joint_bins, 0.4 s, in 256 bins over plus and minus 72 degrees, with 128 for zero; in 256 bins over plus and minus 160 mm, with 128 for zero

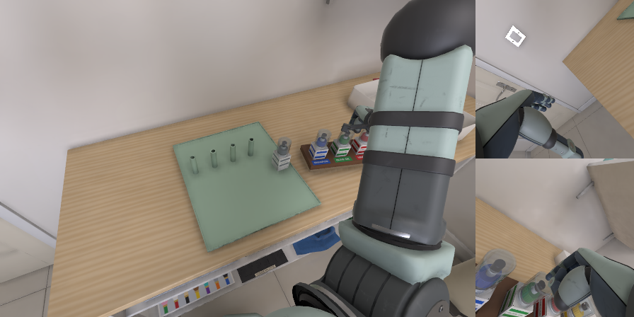R joints 146 26 -67 111 -38 24 -6, 373 -628 145, 28 -15 -95, 66 -69 30, 0, tips 18 37 67, 14 43 105, 5 37 62, -8 33 56. L joints 158 -8 -42 124 -39 -5 -15, 457 325 204, 0 0 -100, -100 0 0, 81, tips 13 10 103, 18 -89 104, 3 -89 105, -11 -90 102. Torso joints 668. Base. Head -33 48. Camera 119 -44 599, 56 -36 -75, -54 -84 0

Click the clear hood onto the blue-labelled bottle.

129 112 134 142 135 132 136 0 128 128 128 128 125 127 128 128 128 128 128 128 128 128 128 128 128 128 128 255 128 128 128 128 128 128 128 128 128 128 128 128 128 128 128 128 128 128
